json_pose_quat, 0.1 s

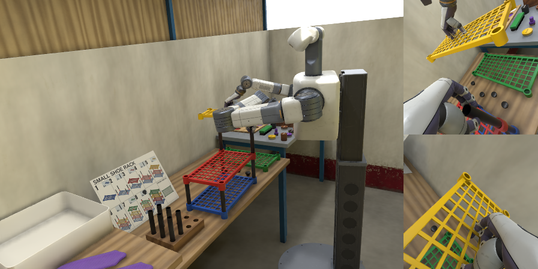R 550 -450 352, 0 1 -100, 100 2 0, 33, tips 16 12 124, 16 75 125, 6 45 63, -10 43 56, -22 42 51. L 372 -174 326, 4 -2 -100, -70 72 -4, 14, tips 15 -30 124, 24 -60 125, 7 -59 125, -10 -43 56, -22 -41 51. Base. Camera 50 1474 848, 33 -89 -30, -94 -32 -10
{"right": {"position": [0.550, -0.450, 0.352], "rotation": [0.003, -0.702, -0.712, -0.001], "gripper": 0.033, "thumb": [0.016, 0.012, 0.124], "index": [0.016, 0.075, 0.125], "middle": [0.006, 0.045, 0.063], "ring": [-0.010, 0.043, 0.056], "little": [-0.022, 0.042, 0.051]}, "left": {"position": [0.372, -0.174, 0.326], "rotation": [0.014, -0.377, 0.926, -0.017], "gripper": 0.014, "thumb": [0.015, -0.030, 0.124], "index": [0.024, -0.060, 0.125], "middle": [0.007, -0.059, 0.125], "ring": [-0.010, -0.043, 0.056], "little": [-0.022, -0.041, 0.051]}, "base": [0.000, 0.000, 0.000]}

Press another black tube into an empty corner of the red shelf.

{"right": {"position": [0.550, -0.449, 0.353], "gripper": 0.018, "thumb": [0.018, 0.028, 0.122], "index": [0.017, 0.060, 0.122], "middle": [0.006, 0.045, 0.062], "ring": [-0.010, 0.044, 0.055], "little": [-0.021, 0.041, 0.051]}, "left": {"position": [0.371, -0.174, 0.313], "gripper": 0.000, "thumb": [0.015, -0.042, 0.121], "index": [0.022, -0.055, 0.123], "middle": [0.006, -0.053, 0.122], "little": [-0.021, -0.041, 0.051]}}
